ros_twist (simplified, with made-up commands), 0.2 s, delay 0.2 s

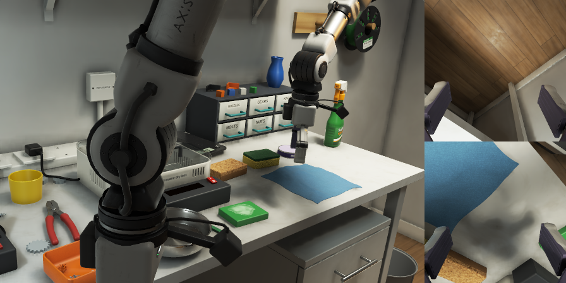R 321 -448 107, 0 0 -100, 0 100 0, 96. L 562 247 125, 0 0 -100, 0 100 0, 96. Camera 470 630 477, 6 -95 -31, -99 -8 7

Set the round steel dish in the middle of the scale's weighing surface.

right_twist: {linear: {x: 0.131, y: 0.142, z: 0.042}, angular: {x: 0.26, y: 0.32, z: -0.46}}
right_gripper: {position: 0.096}
left_twist: {linear: {x: 0.003, y: 0.002, z: -0.002}, angular: {x: 0.00, y: 0.00, z: 0.00}}
left_gripper: {position: 0.096}
